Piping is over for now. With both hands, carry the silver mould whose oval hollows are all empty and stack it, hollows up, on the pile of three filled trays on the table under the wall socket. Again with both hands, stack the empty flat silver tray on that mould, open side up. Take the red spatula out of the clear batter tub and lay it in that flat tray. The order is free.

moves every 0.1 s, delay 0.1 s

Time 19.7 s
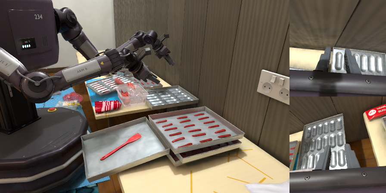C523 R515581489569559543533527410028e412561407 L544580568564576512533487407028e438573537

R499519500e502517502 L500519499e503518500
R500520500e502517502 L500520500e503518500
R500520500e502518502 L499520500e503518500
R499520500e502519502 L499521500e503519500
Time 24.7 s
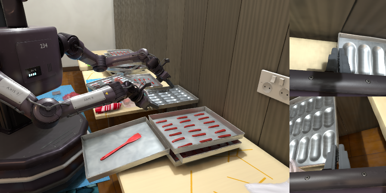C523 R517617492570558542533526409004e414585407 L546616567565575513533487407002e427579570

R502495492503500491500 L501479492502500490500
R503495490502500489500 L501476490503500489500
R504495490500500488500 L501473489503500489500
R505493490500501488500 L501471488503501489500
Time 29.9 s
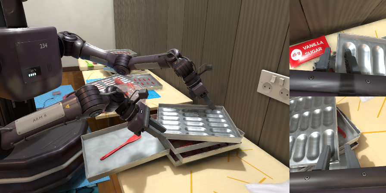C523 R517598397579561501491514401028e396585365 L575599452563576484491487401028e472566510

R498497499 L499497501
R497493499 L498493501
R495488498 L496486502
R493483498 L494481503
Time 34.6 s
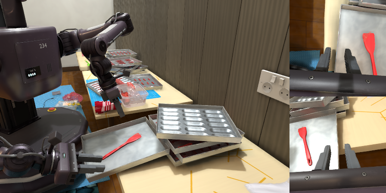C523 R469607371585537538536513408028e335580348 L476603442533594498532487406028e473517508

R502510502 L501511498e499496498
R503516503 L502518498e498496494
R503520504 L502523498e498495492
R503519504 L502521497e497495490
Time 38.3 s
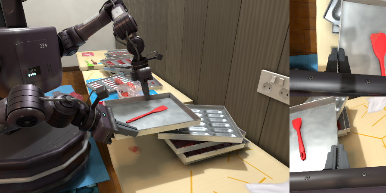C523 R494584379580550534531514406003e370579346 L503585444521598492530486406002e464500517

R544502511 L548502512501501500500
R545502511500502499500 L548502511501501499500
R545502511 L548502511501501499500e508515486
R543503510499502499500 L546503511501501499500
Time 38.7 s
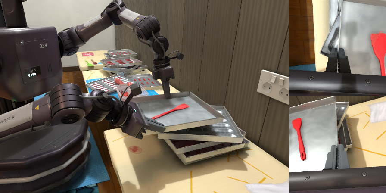C523 R517584385581550532529514405003e389577354 L527585450520598492528486405002e467504514

R539506510 L541506510
R532508508 L534506508501501499500e506516479
R524509505 L525508506e506517481
R516510503 L517509504e503512485
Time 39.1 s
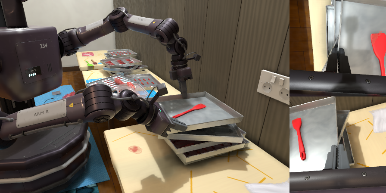C523 R533587389581550531527514405003e403573362 L545588455520598491527486405002e471512507

R508508501 L509507502
R503505500500501500500 L503504501
L501502501
hold
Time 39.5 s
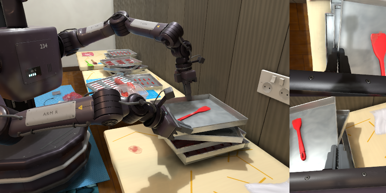C523 R537589390581549531527514405003e407572365 L548591456520598491527486405002e472516503

R499501500
hold
R499502499 L499501500
R499504499 L499504500
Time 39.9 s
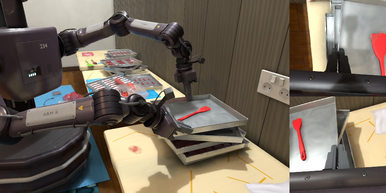C523 R537589390582549530527514405003e407572365 L549591456520598491527486405002e472516503

R499507499499500500500 L499506500
R499506500 L499506501e502505499
R499504500 L499504501e502505499
R500503500 L499503501e501503499
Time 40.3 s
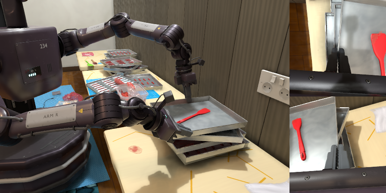C523 R537592390582549530527514405003e406573366 L548593456520598491527486405002e472517503

R500503499499500500525 L499502500501500499526
L499502500
hold
R499501500
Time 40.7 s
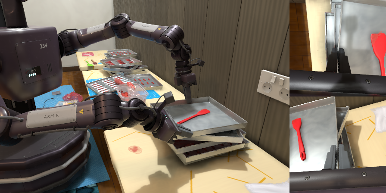C523 R537592390581549530527514405005e406573366 L548594456520598491527486405002e473518504

hold
L499500500501500500500
hold
hold
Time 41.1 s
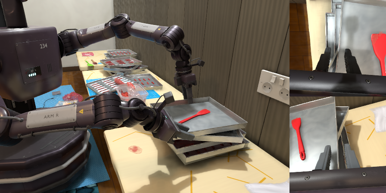C523 R537593390581550530527513405028e406573366 L549594456520598492527487405028e473518503

R499499500 L499499500
R498497499 L498496500
R497493498 L498491500
R495487497 L498486501
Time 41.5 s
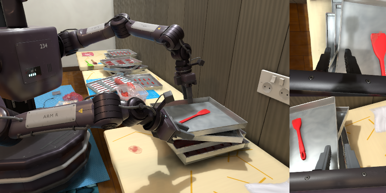C523 R536592390581550530527513405028e406573365 L548593456520598492527487405028e473518503

R493483496 L497481502
R491480495 L496477503
R487479496 L493476504
R481479499 L486476507
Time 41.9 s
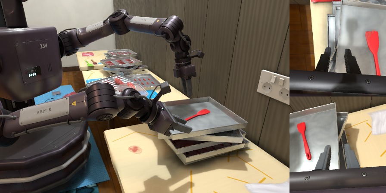C523 R533584388582550530527513405028e405572363 L547584457520598492527487405028e471514504

R475480500 L479477509
R469481502 L471478512
R465482504e482501485 L467479513e489481534
R467484504 L468482512e486480529
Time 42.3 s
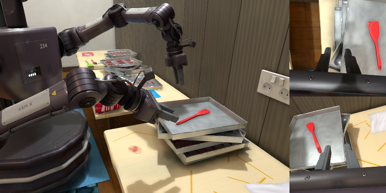C523 R521574389582550530527513405028e399573358 L537574461521598492527486405028e469507515

R473488504 L472487510e488484522
R482493503 L481492507e491489514
R490496501 L489495504e494493507
R495499500 Le497496502
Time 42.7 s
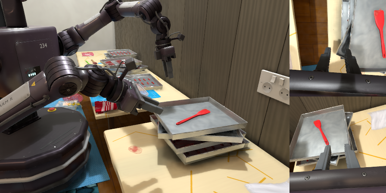C523 R511569390582550530527513405028e392573353 L527568465521598492527486405028e463500525

hold
L499501500
hold
hold
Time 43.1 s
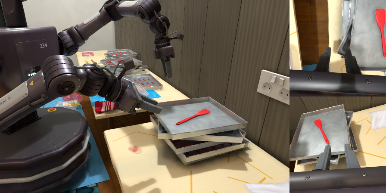C523 R510569390581550530527513405028e392573353 L526568465520598492527487405028e463500526

hold
hold
hold
hold
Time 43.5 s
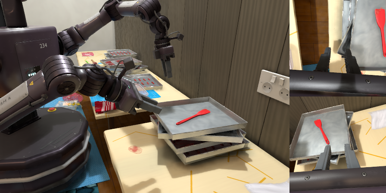C523 R510569390581550530527513405028e392573353 L526568465520598492527487405028e463500526

done
